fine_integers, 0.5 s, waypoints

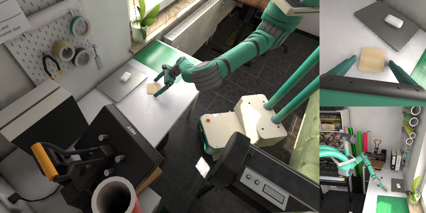R 583 -130 -3, 57 -9 -82, -15 -99 0, 127. Camera 735 690 985, -13 -55 -83, -99 15 5
58256,-12970,-294,29427,-2239,9325,12720

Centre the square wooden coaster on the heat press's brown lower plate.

58484,-12940,-639,29429,-2291,9297,8698
